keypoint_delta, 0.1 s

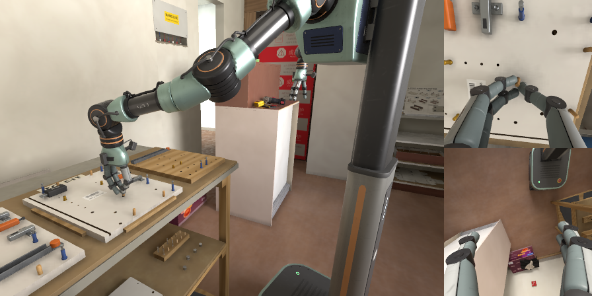R 424 113 1348, 0 100 0, -68 0 -73, 126, tips 0 -75 146, 12 74 147, -12 74 147. L -311 332 673, -1 99 12, 88 7 -47, 0, tips 0 8 145, 12 -9 147, -12 -5 146. Base. Camera 393, 0 29 96, 100 0 0

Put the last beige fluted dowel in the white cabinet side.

R500500500 L499500501504500496496500500t500496499i500506498m500500500 B500500500
